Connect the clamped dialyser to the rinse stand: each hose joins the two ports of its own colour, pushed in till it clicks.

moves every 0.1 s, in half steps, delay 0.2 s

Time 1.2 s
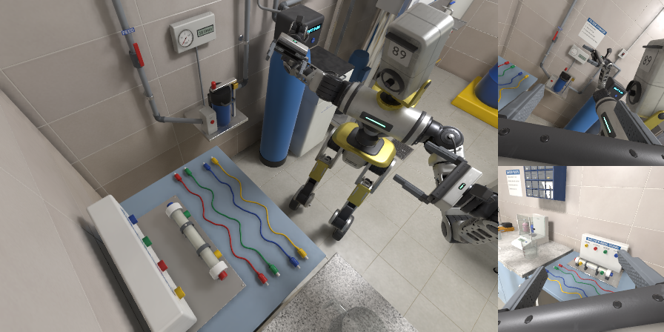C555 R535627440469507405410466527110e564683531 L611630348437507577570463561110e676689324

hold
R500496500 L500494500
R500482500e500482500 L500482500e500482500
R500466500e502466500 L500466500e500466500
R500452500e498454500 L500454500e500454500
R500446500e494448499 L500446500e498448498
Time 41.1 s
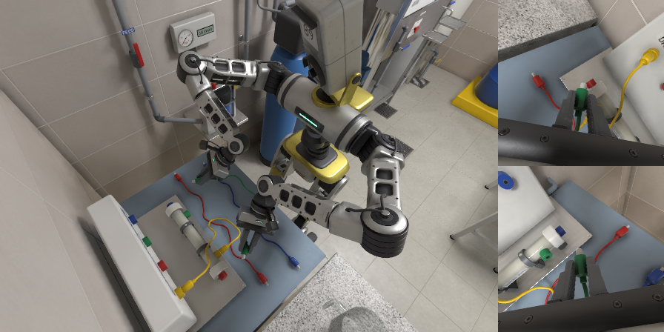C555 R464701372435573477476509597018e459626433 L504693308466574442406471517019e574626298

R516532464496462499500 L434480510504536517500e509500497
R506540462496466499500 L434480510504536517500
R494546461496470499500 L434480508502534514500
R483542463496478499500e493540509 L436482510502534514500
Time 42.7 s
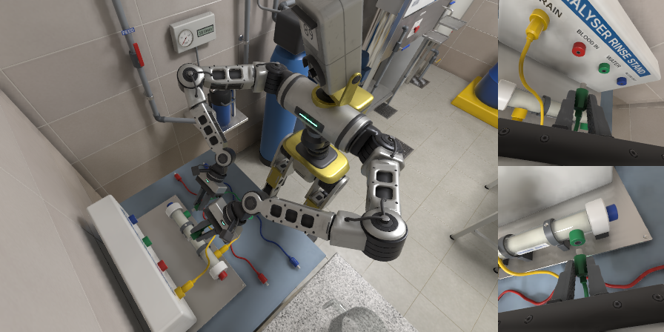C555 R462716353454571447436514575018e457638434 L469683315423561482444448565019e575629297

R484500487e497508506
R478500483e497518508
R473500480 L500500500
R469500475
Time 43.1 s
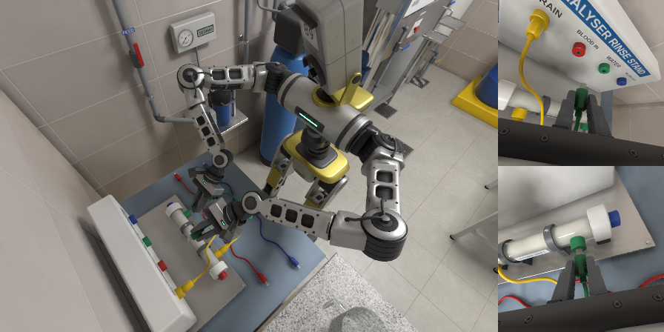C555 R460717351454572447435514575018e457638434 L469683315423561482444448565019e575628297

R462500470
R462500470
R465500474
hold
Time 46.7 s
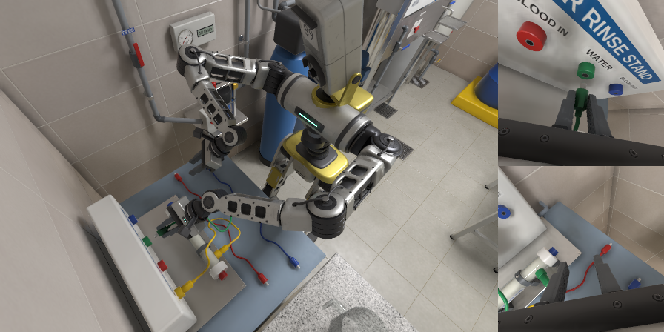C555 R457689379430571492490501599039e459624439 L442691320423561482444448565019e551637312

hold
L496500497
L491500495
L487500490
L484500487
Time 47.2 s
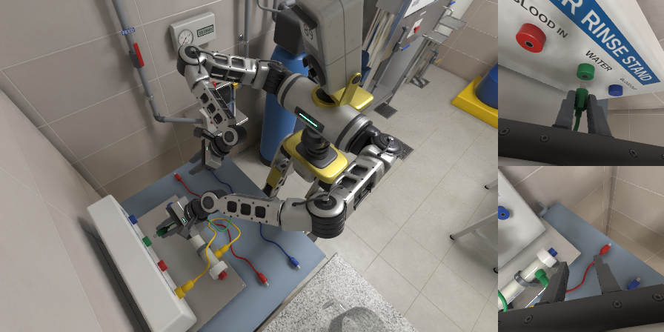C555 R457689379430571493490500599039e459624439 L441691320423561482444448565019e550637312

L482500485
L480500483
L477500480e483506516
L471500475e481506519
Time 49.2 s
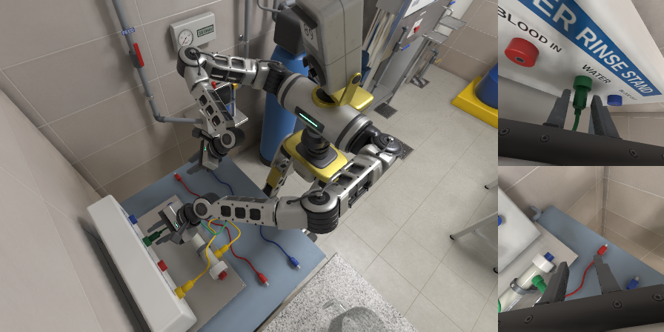C555 R455690380429571500499500600039e459625438 L437691317423561482444448565040e548638314

R478510515500528500500 L541454510498496500500
R478510515500528502500 L559452513499490496500e536448479
R479512515500530502500 L576464518499482492500e537448481
R479512515500530500503 L588480520500474490500e537454485
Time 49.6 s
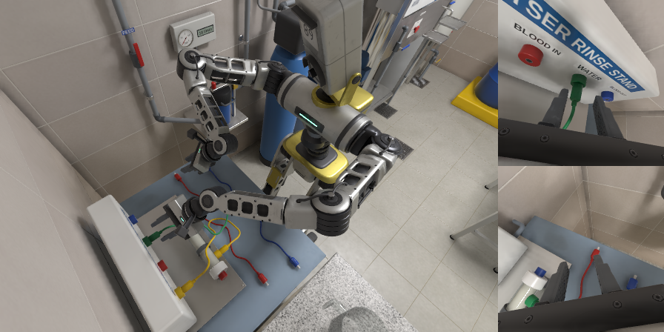C555 R451692383430571512517500599039e459626436 L442684318423561481444448564040e552632311

R479516515500528500500 L590494510500468488500e525462494
R478524515500528500500 L581502496500466486500
R478530515500528500500 L567510484500464486500
R478532513500528500503 L559516475498464484500
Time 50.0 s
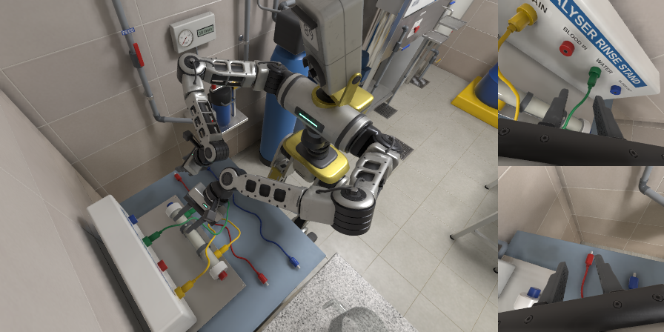C555 R446695386435570529540500592042e459629434 L461679321433566466428453552040e559622308

R480532513500528500500 L555518472498464484500
R481534515500528502500 L555516472500462486500
R479538515500528502500 L555514474500462486500
R480542513500526500500 L555514474498464484500
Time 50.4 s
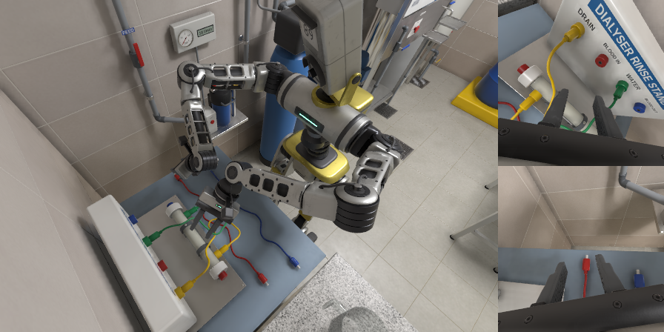C555 R442701389441570540556500583045e458634431 L472681316449571452414461534040e560620309

R484540510500522500500 L555514474498464484500e495492507
R489534506500516500500 L557516474500464486500
R493520505500510500500 L557518474500464486500
R498510502 L557526474498464486503
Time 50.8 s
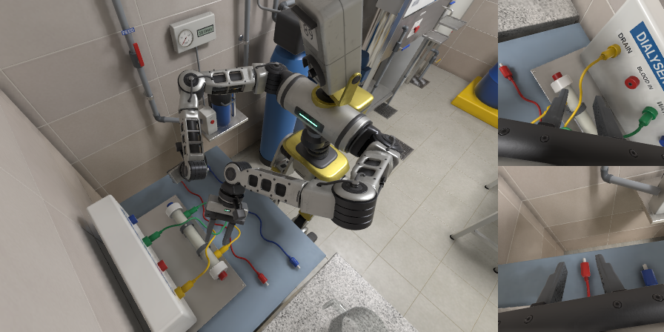C555 R437710392450570552572500569045e458640429 L485685310474576440404472506040e559619310

L554534476498464486500
R500500500500500500500 L556538476498464486500
L556538476500464486500
L556540478500464486503
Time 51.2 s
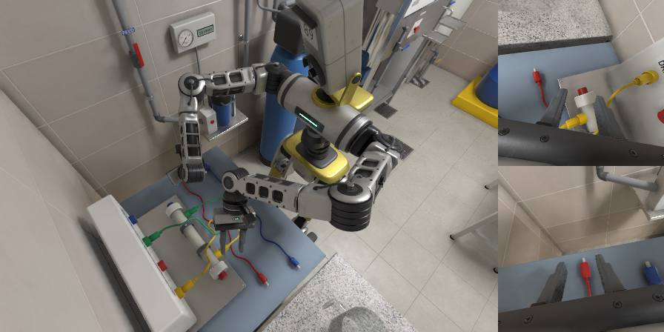C555 R437712392452570553574500567045e458642428 L496690305496577436403481484043e558621310

L556540478498464486500
L556542480498464486500
L556548480500464486500
L554554480500466486500
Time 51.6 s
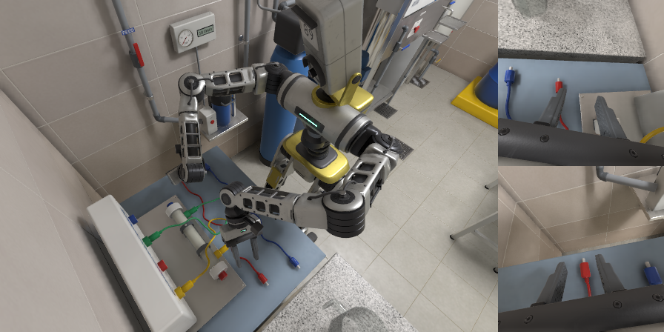C555 R437712392452570553574500567045e458642428 L508698300521575438410490459046e557627308

L543550484500472490500
L532542489499480492500
L517524495499488496500
L507510497
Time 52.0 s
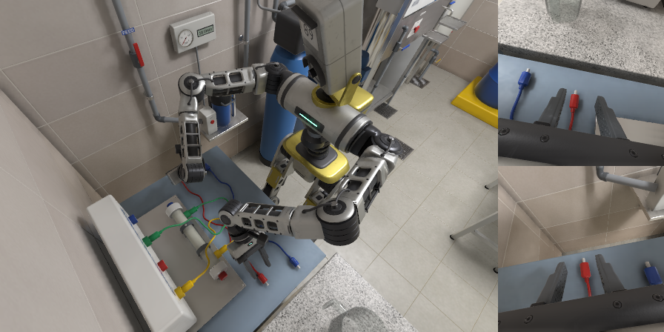C555 R437712392452570553574500567045e458642428 L519709296542572445422498438046e556635307

hold
hold
hold
R498512502 L500512500500500500497
R495526503500502500493 L502526498500500500493
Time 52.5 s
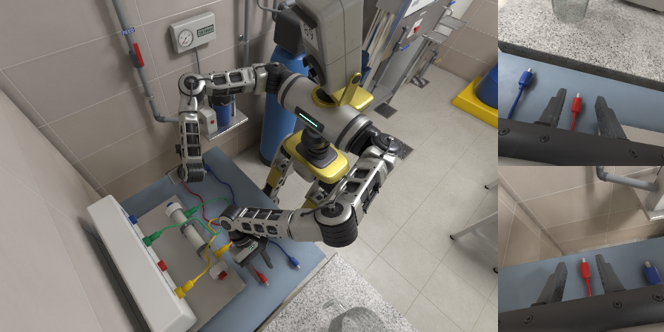C555 R437712392452570553574500567045e458642428 L521712296546571447425500434046e556637307

R495540505 L503540496e493516505
R493546505500502500495 L501548494
R495548505 L501548496
R495542503 L501544496
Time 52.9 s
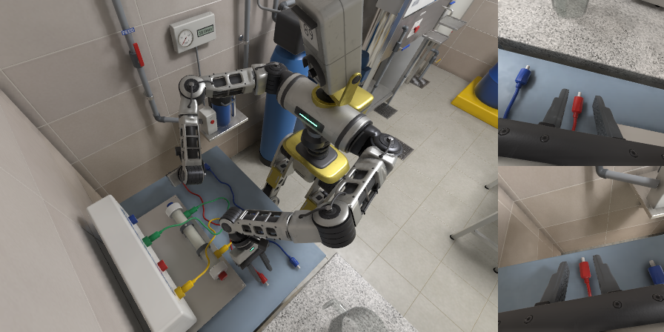C555 R436717393453570554575500566038e459645427 L522717295547571447425500434039e555640307

R498534502 L500536498
R500526500 L500526500
R500518500 L500518502
R500510500 L500510500
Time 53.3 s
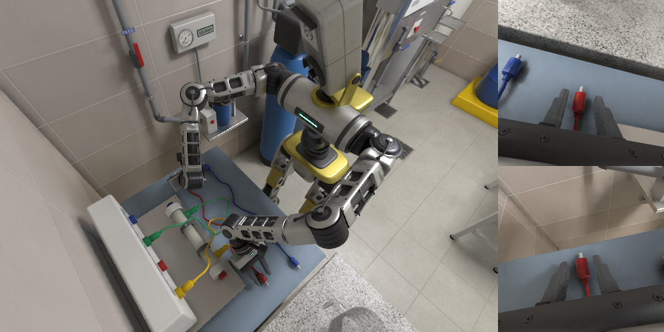C555 R435725394453570554575500566038e459650426 L522725294547571447425500434039e553646309

R500504500
hold
R500500500500500500462 L500500500500500500461
hold
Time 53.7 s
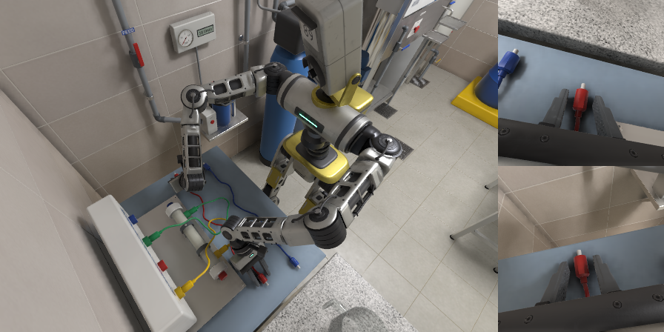C555 R435729394453570554575500566038e460652425 L522729294546571447425499434039e553647309

hold
hold
hold
hold
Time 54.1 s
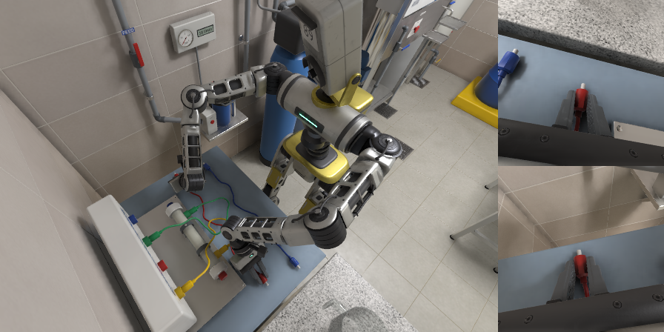C555 R435729394453570554575500566018e460652425 L522729294546571447425499434019e553648309

R500490500 L500486500500504500500
R500478498500496502500 L498470500500506500500
R500460498498494502500 L498446498500508500500
R500446498496492499500e491456519 L498430498500512498500
R501436496496490499500 L496426497500520500500
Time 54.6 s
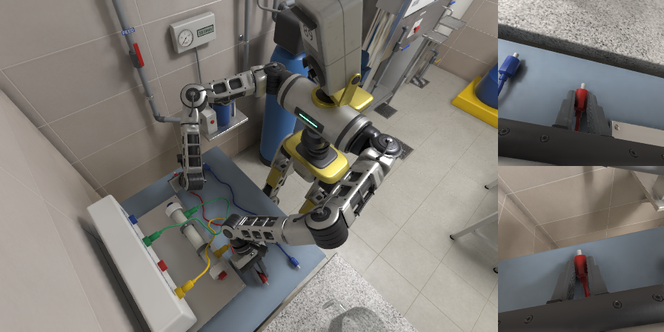C555 R435727394453570554575500566019e459651426 L522727294545571446424499435019e554645308

R502434490496486499500 L494434497500526500500
R507444481494482499500 L493450495500530500500
R513456470494480501500 L491464493500534498500
R519468458492478501500 L489474492500536498500
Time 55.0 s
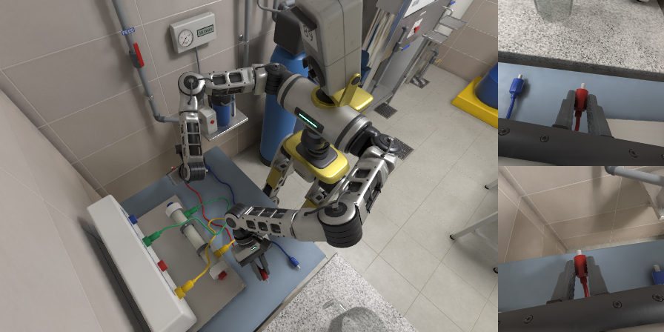C555 R435714393448571547569502572019e458641430 L521711294537571440415499447019e558634306

R522474449492474501500 L489478494502538500500
R524478447492472501500 L489480494502538500500
R526480447490472500500 L489478494500538500500
R524480447490474500500 L489480494500538500500e538494479
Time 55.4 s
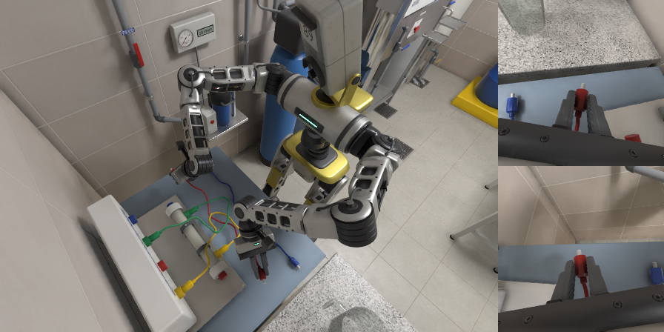C555 R439706384441573534556507582019e458637430 L519705293521571433404500471019e563628304

R524478447490474500500 L488480496500538500500e542494478
R527478445490472500500 L489484494502538500500e537488485
R526478447490472500500 L488488496502538498500
R526478447490474500500 L488492496503538496500
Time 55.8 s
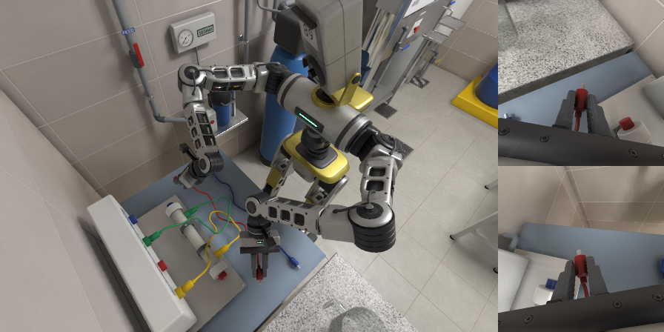C555 R444702373435575516539513591019e459634428 L516700291501571430400500499019e570625300

R526478447490474500500 L490498497503538496500e543512480
R526478447492472501500 L491498495503538496500e545516481
R526478447492472501500 L490500497503538496500
R524480447490474498500 L490498497501538496500
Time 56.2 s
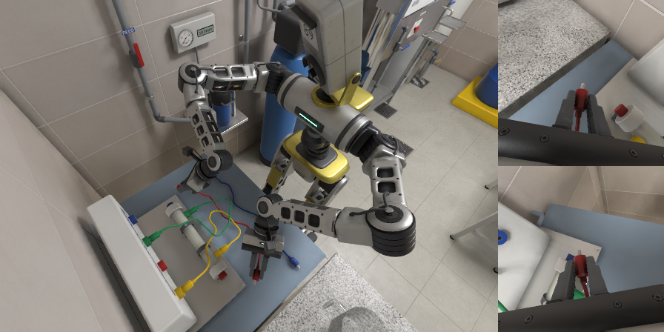C555 R450697362434575498520521596019e460631426 L514699291483573433404502527019e578624297

R520484446490474498500 L490498497501538496500e547514485
R516488446490472500500 L490498498503538494500e547520485
R513490443490472500500 L490500497503538494500e542510490
R512490445490474500500 L490500498503540496500e539500496
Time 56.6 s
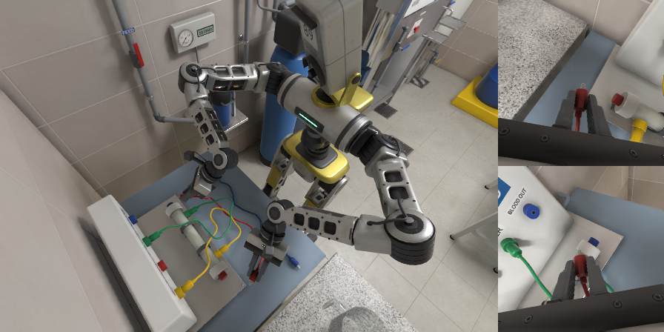C555 R455693350436574480500527596019e461630424 L511698290468574441415505553019e588626294

R512492445490474500500e503498490 L492500499503538496500e541508494
R512492445490472500500 L492498497501538494500e542518492
R510492445490472500500 L493498495501538494500
R510492445490474500500 L493500495499538494500
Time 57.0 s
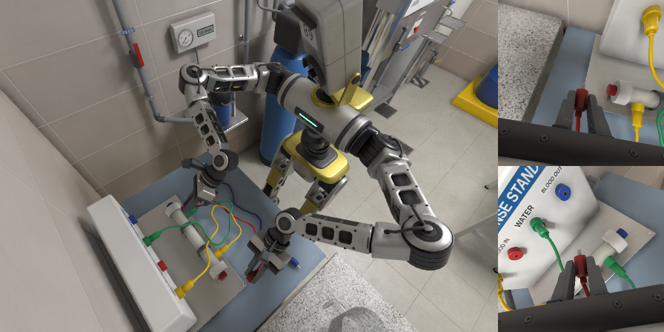C555 R457691338441571462481533592019e462630422 L509698290455576454434506575019e596627292

R512492445490474500500 L493498493497538495500
R514492446490474500500 L496498489495538495500e527512498
R512492445490474500500 L496496487495538495500
R512492447492474501500 L496498487495538493500
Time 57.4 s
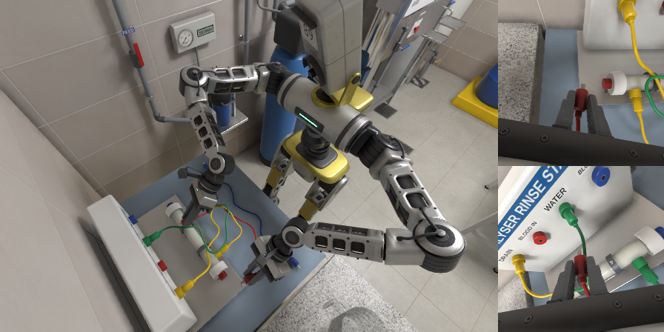C555 R459690328449568448465539585019e462632421 L508698289448578465454509588019e603629292

R511494451492474501500 L494498487493538493500
R510494461492478499500e503502490 L494498487493538495500e508508499
R508494471494484499500 L496498487493538495500e509516497
R505496483 L496500487493538495500
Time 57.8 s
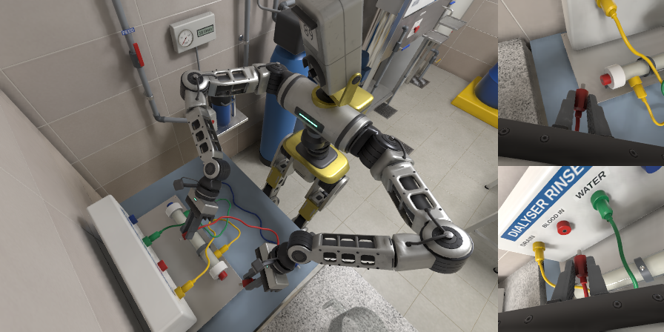C555 R462688315461564433448544573019e463634418 L507697286443579479484514598019e606630292

L494504487492538497500
R500500500500498500500 L492508487492538501500
R500500500 L492510487491538505500
L492512487491538507500
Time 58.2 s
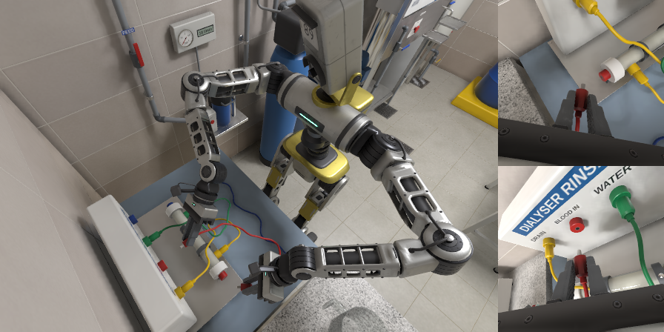C555 R463687311466562429443546568019e463634417 L506697283442580489508519598019e607633291

L492514487491538507500
L490516488491538507500
L491518491491538507500
L493522493492538511500
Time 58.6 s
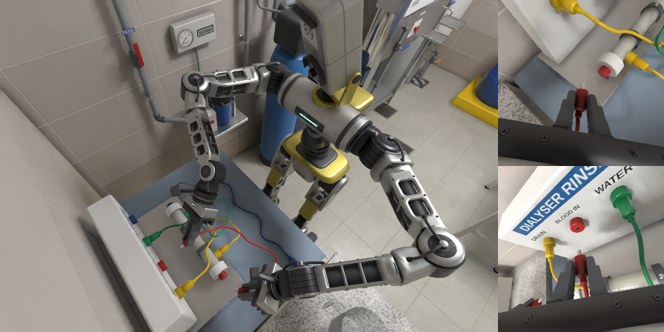C555 R463687311467562429442546567019e463634417 L504700280438578501533525591019e607638290

L494528497494536515500
L496534501495534517500
L495538505495534517500
L492540511495530517500
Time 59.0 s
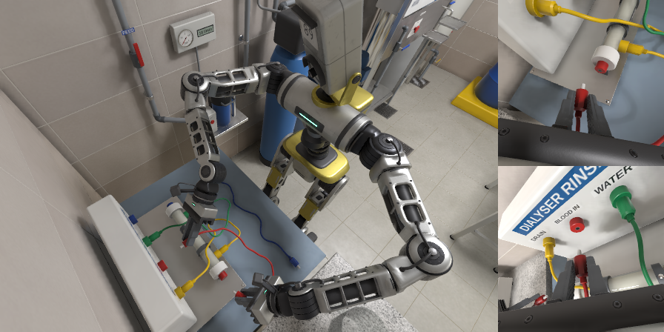C555 R463687311467562429442546567019e463634417 L502705278434573516556534576019e605646290

L489538517498524516500
L485530522498518512500
L480522523499510506500
L480514523498504502500
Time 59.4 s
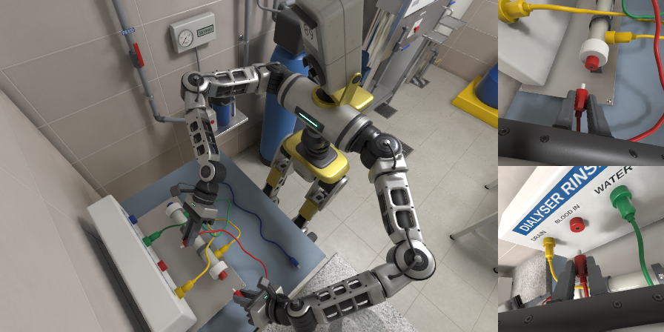C555 R463687311467562429442546567019e463634417 L501712280430566528565542563019e603657291

L485506518
L492502511
L495500505
hold
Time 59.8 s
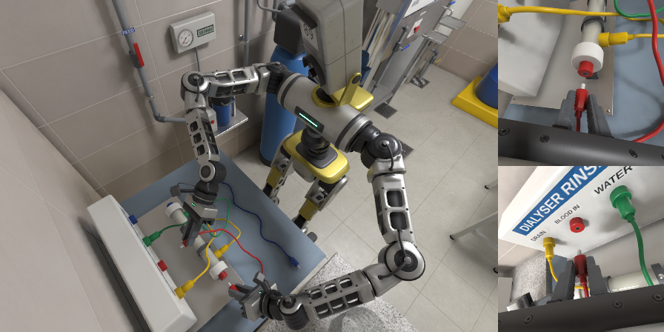C555 R463687311467562429442546567019e463634417 L497716285430563532568545558019e600660292

hold
hold
L498500502
L495500507
L490500513
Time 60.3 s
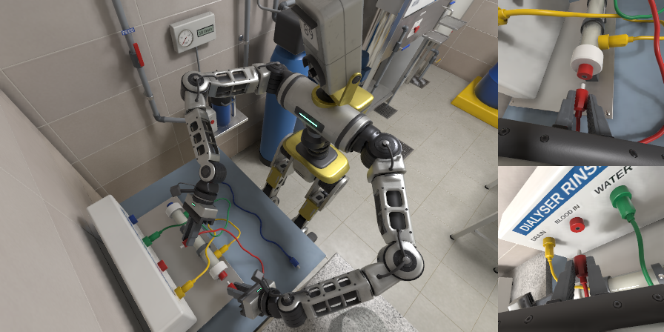C555 R463687311467562429442546567019e463634417 L496716286430563532568545558019e599660292

L485500516
L477500521
L472502526
L462504535e469498501
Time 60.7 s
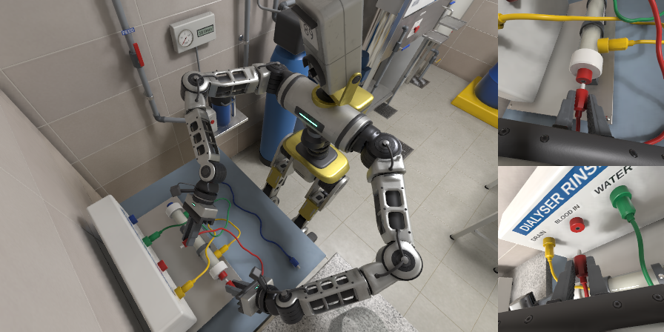C555 R463687311467562429442546567019e463634417 L494716288430564532568545558019e598660292

L458508534e467500503
L456510536502502502500e467506505
R493502503 L456510536
L456510536
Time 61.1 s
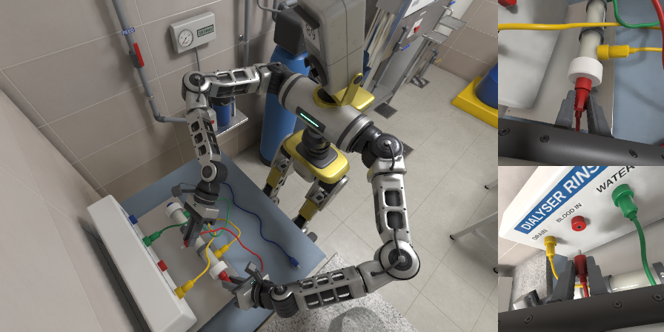C555 R464687311467562429442546567019e463634417 L492716291430564531568545558019e595658292

R490504502
L456510538
hold
L454510537
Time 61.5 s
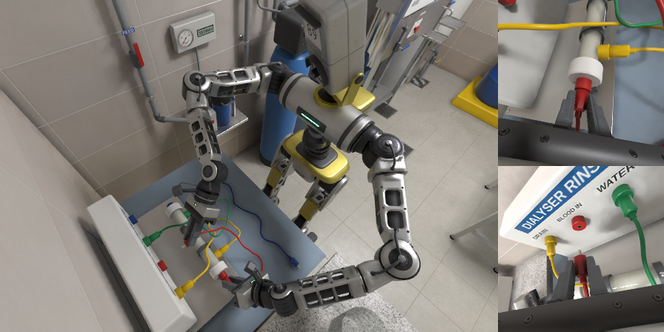C555 R464687311467562429442546567019e463634417 L492716291430565531568545558019e595658292

L458510534
R492504501 L479504515
R494504499 L502500498
L507498495
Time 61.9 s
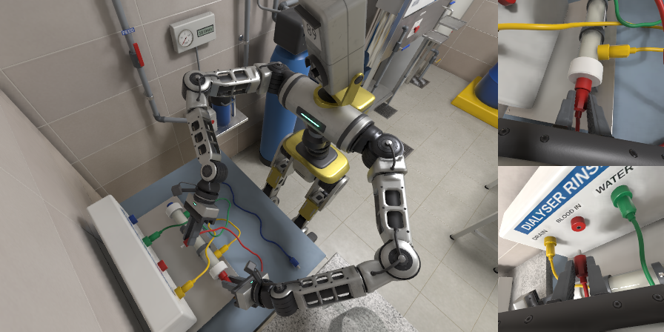C555 R464687311467562429442546567019e463634418 L492716291430565531568545558019e595658292

hold
R505498497 L505498495
R505500495 L507498493
hold
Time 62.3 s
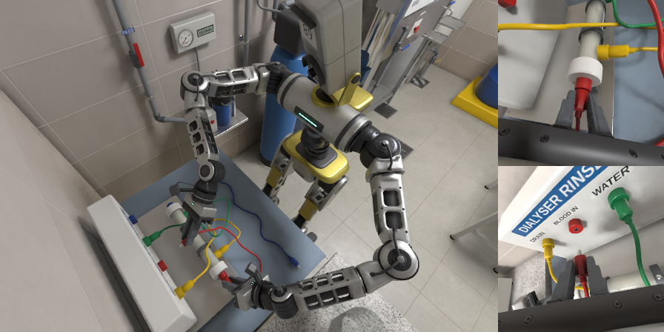C555 R463687311467562429442546567019e463634418 L492716291430563533568545558019e596659292

R502500500 L509498493
L509498493
R500498502 L509498493
L507498493
R500498502 L507498495500500500514
R500500502 L507496495500500498500
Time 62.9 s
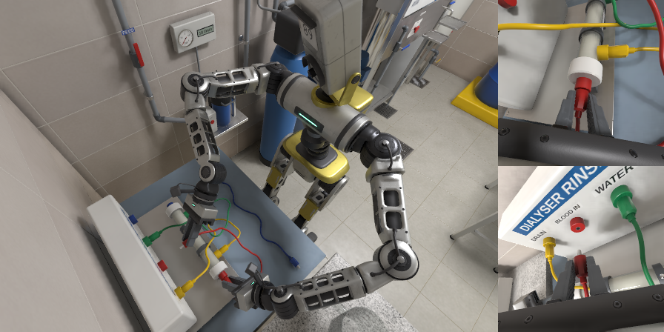C555 R463687311467562429442546567019e463634417 L492716291430563533568546558019e596659292

R500502500 L506492499498500498507
R495506493 L509478497497500495500
R490512484 L517464493497498491500
R482516473 L526454490498494490500
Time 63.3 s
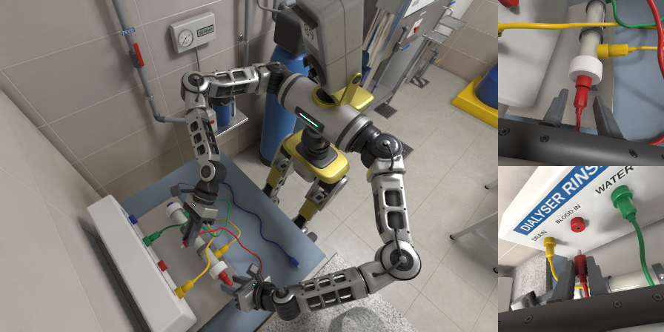C555 R463687311467562429442546567019e463634417 L493715290430564532568545558040e597658292

R475520468 L530456490500488488500
R474514474 L528462492503480490500
R479506481 L525472498507472493500
R486500488 L526480500509466493500e535464499
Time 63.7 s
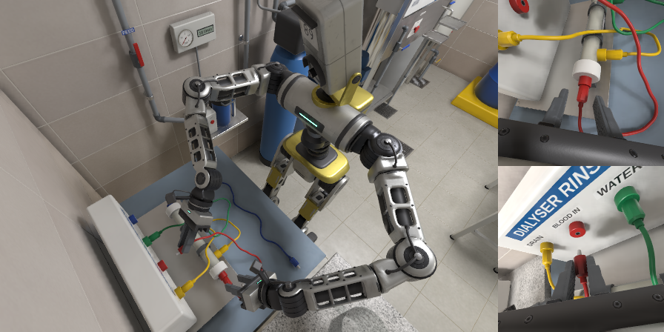C555 R459690306467562429442546567019e465637413 L498707288433569528568542560040e602651290

R493500493e503502496 L526484500511464494500e530460503
Re503494496 L524484500511462494500e528464504
L524484502509462493500
L526482502509464493500
